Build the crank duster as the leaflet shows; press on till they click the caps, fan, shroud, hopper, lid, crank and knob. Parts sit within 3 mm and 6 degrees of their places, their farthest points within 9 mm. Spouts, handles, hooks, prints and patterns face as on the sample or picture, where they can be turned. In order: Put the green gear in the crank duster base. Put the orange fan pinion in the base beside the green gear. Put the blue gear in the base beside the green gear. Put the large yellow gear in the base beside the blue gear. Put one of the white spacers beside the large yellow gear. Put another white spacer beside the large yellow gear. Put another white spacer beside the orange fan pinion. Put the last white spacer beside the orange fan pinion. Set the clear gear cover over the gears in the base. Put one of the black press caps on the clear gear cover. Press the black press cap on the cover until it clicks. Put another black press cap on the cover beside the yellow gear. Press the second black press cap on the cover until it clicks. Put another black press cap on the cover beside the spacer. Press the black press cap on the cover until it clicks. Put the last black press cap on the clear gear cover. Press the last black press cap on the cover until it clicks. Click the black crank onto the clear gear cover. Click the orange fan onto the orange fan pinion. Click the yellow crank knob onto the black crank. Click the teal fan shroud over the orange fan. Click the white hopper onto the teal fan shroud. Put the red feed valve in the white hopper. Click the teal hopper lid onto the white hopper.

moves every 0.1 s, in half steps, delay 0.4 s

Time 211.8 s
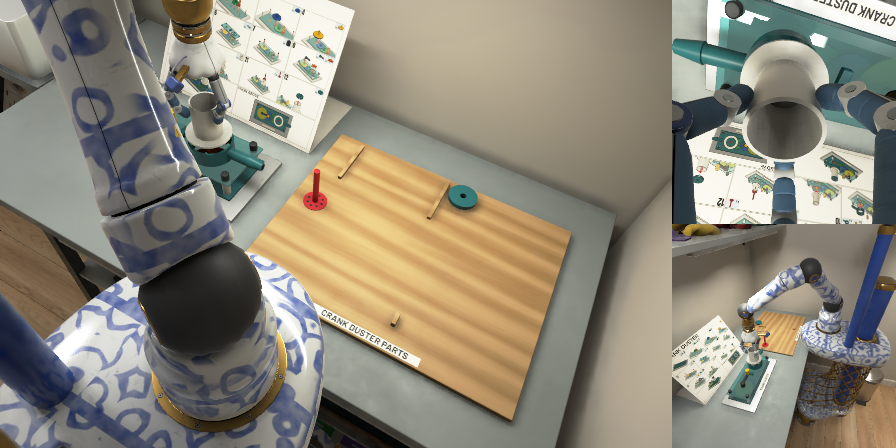C552 R448658433499600500426499567050t500467647i529517646m472517646e441554363

R500512500
hold
hold
hold
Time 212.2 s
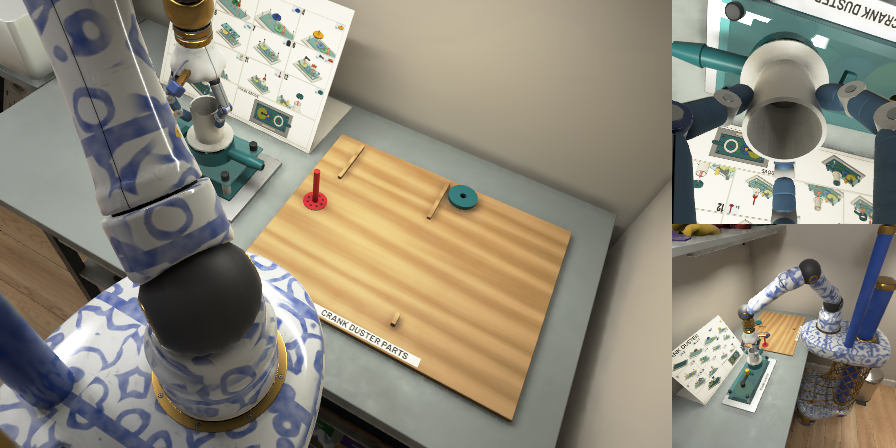C552 R448660433500600500426500567050t500467647i529517646m472517646e441554364

Rt500518493i479486491m521487491
R500500500t500532485i463477478m536479478
Rt500541476i454472463m545473464
R500502500
R501508499
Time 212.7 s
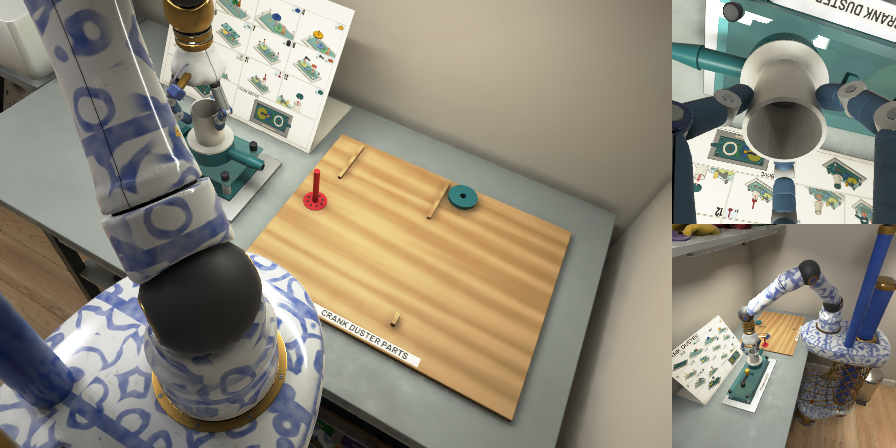C552 R448662433500600500426500567050t500467647i529517646m472517646e441555365

R501514499
R500522500i455472464
R500528500
R500532500i455473465m544474465
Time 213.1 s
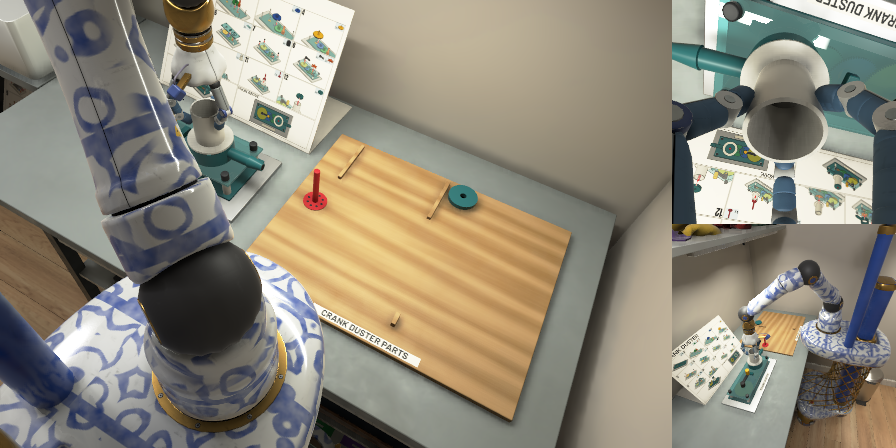C552 R448662433500600500426500567048t500469646i528517646m473516645e441555365

R499534499
R499532499
R497530500
R497520500
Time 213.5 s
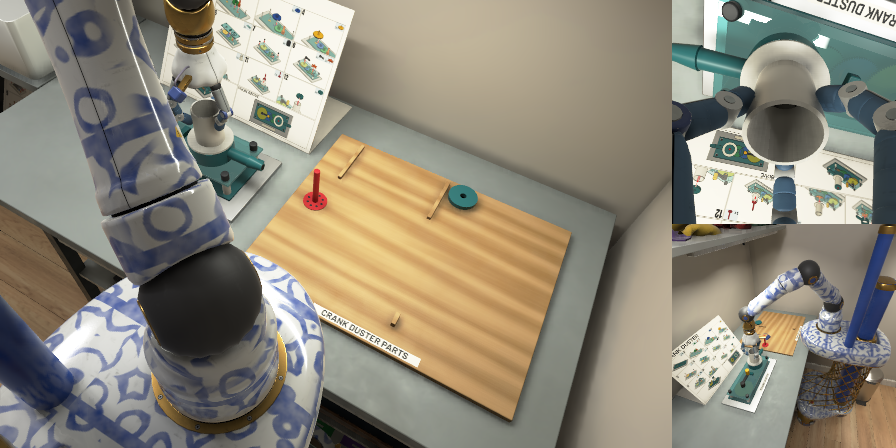C552 R449663433500600500426499567047t500469645i528517645m473516645e441556365

R499510499
R500510500
hold
hold
R499506499t500521492i473484488m526485488
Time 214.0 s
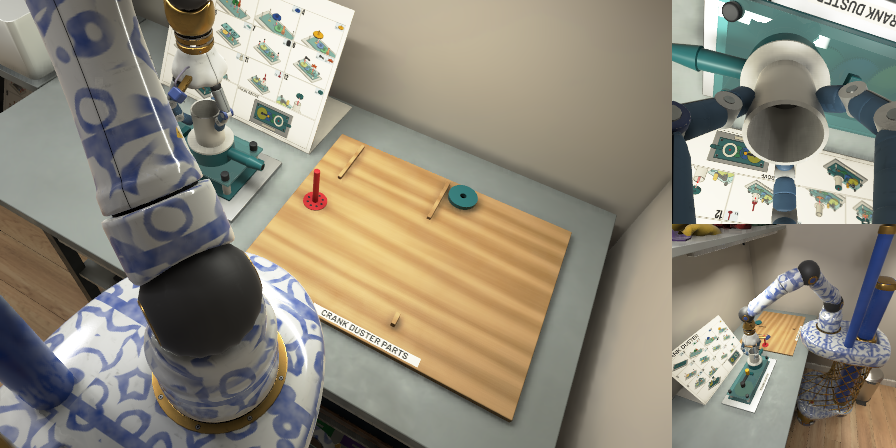C552 R449663433500600500426500567047t500469645i528517645m473516645e441556365

R499504499t500501500i499500500m501500500
R500502500t500499500i501500500m500500501
R500502500t500499500i501500500m499500500
R500500500t500499500i501500500m499500500
R499492499t500498500i501501500m499501500
